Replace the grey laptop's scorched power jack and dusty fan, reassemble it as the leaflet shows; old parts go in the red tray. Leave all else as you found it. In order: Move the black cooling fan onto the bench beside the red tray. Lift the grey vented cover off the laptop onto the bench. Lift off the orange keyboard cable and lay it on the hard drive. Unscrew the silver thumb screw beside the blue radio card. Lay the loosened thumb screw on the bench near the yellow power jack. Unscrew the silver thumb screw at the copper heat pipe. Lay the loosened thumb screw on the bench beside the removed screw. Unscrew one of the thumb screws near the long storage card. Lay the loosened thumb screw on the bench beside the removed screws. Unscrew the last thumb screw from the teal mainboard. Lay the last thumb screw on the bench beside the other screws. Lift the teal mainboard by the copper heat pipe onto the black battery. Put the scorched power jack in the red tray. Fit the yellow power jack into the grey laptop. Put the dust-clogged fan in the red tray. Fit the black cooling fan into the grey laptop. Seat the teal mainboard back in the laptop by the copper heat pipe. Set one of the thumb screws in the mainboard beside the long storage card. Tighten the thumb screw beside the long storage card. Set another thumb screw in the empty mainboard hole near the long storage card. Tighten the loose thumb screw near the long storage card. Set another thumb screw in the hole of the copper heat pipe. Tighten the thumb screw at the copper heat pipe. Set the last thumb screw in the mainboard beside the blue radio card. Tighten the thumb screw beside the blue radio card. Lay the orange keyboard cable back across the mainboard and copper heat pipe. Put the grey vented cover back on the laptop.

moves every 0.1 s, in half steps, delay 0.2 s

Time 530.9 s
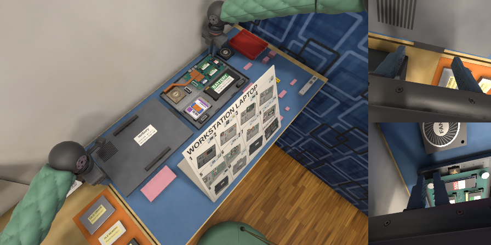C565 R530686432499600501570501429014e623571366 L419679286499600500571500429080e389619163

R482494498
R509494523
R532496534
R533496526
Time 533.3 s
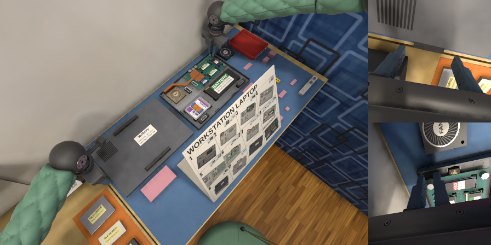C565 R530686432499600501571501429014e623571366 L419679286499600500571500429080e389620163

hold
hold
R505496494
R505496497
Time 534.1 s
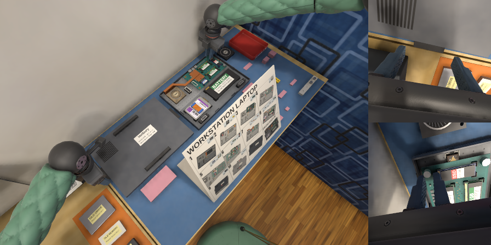C565 R525686428499600502571502430014e622570366 L419679286499600500571500429080e389620163

R526496519
R518496497
R494496475
R472494461e473502504
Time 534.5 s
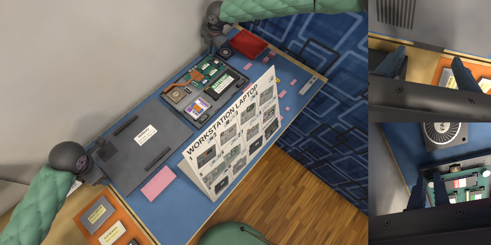C565 R529686432499600501571501429014e622571366 L419679286499600500571500429080e389620163

R468494469e459504507
R481494494e460510506
R508496521e469516505
R529496533e484516502
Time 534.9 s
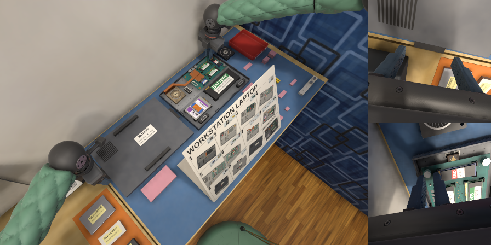C565 R525686427499600502571502429014e621570366 L419679286500600500571500429080e389619162

R533496526e491512501
R519498499e496510501
R494496475e485506503
R469494460e473504504
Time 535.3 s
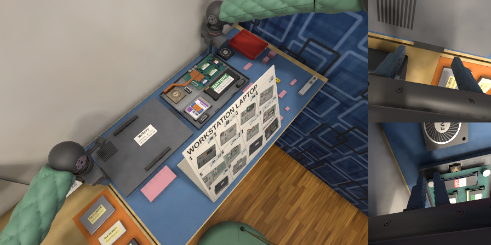C565 R528685432499600501571501429014e622571366 L419679286499600500571500429080e389620163

R467494472e460506506
R483494497
R508494521
R530500532
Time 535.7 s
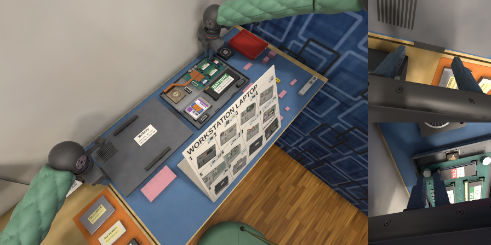C565 R525686427499600501571502429014e621570366 L419679286500600500571500429080e389619162

R533498526
R518496497
R493496473
R470492462
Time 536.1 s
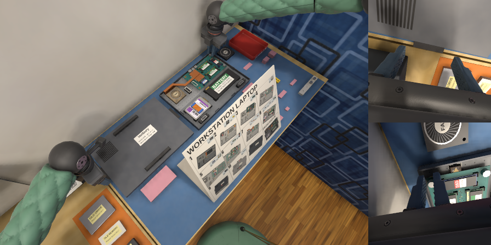C565 R529686432499600501571501429014e622571366 L419679286499600500571500429080e390619163

R469492470e463506507
R484494492e459504507
R503496510
R519496516
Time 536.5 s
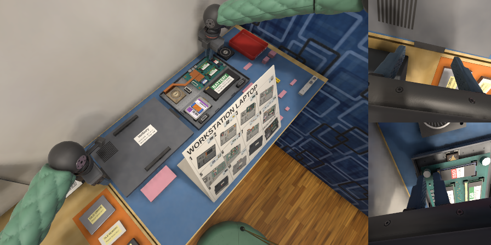C565 R525686427499600501571502429014e622570366 L419679286500600500571500429080e389619162

R519500509
R507496503
hold
R499494496500500500486
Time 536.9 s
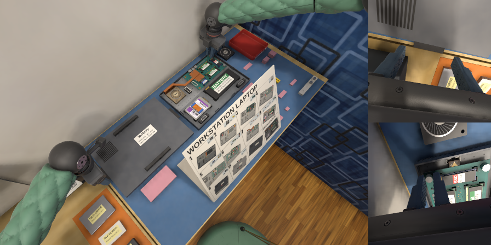C565 R527686430499600501571502429014e622570366 L419679286499600500571500429080e390619163

hold
hold
hold
hold
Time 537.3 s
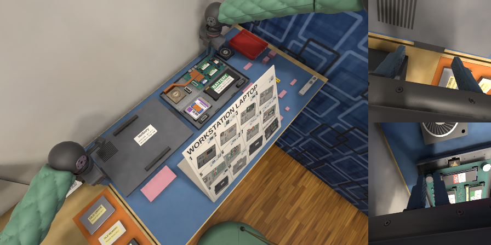C565 R527686430499600501571501429014e622570366 L419679286500600500571500429080e390619163

hold
hold
R502492499
R502490499
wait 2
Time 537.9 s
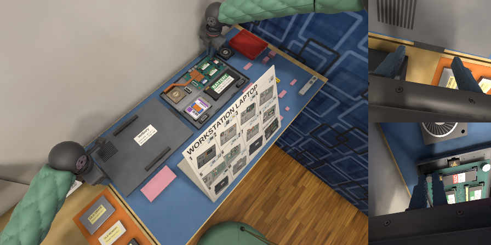C565 R527686430499600501571501429010e622570366 L419679286499600500571500429080e390619163

R500486497
R503476498
R519458489
R539446479
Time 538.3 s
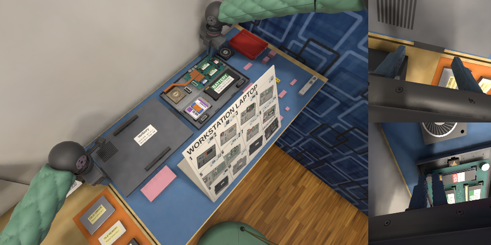C565 R527684430499600501571501429010e622570366 L419679286499600500571500429080e390619163

R566458468
R587482457e569492483
R598496455e574494476
R595496454
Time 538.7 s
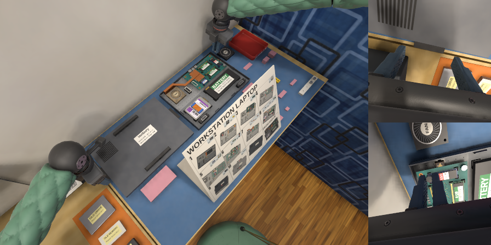C565 R535676426499600501571502429010e634566364 L419679286500600500571500429080e390619163

R598496455
R598498455
R597496453499502498500
R597496453
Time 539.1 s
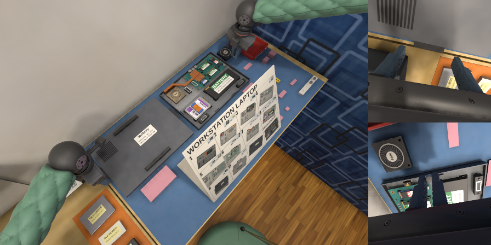C565 R556676417499600501571502429010e656566356 L419679286499600500571500429080e390619163

R599498453
R598498455
R597496453
R595496454
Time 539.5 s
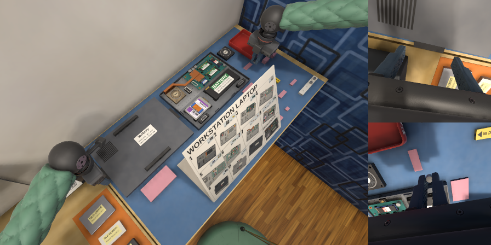C565 R578676408499600501570501429010e676568344 L419679286500600500571500429080e390619163

R595496454
R599498453499500498500e559512435
R596496456
R593496455
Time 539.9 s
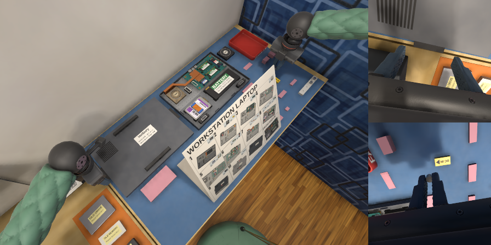C565 R600676398499600501570501429010e694570329 L419679286500600500571500429080e390619163

R595500454
R593500455e546510433
R575512464499500498500e533510450
R556528472
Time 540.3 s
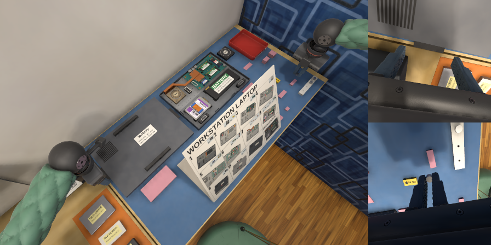C565 R621676389500600501570501429010e709572311 L419679286499600500571500429080e390619163

R533542484
R516548491
R505530497
hold
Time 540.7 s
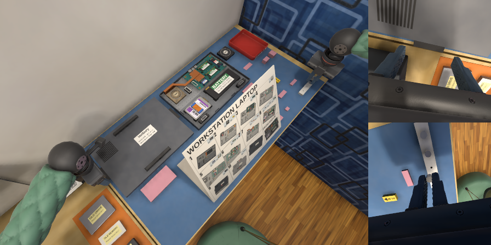C565 R634682384500600500570500429010e715573303 L419679286499600500571500429080e390619163

hold
hold
hold
R500502497
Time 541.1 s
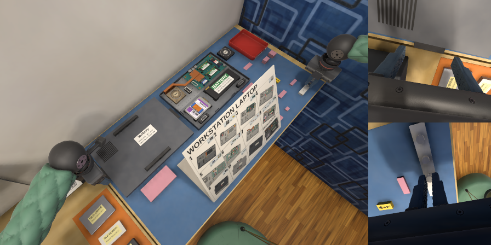C565 R634687384500600500570500429010e714573304 L419679286500600500571500429080e390619163

R499510498
R499512498
R499510498
R500504497
